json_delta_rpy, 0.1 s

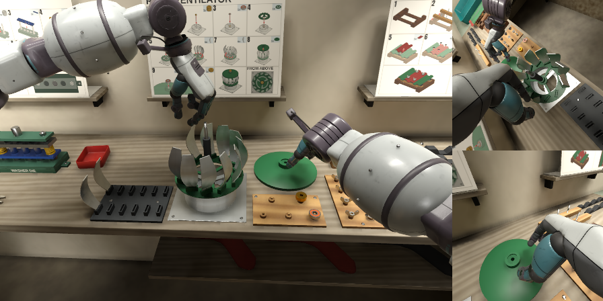R 940 -154 68, 22 49 -84, 91 -41 0, 38, tips 21 18 153, 22 98 154, 8 54 93. L 794 138 221, 3 42 -91, -19 89 41, 6, tips 21 -39 153, 24 -77 155, 9 -55 89. Base. Camera 196 -264 574, 75 36 -55, 41 -91 -3

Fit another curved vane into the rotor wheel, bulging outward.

{"left": {"position": {"x": -12.7, "y": 19.3, "z": -2.2}, "rotation": {"roll": 0.2, "pitch": -0.1, "yaw": 3.1}, "middle": {"middle_x": 0.0, "middle_y": 0.6, "middle_z": 1.7}}}
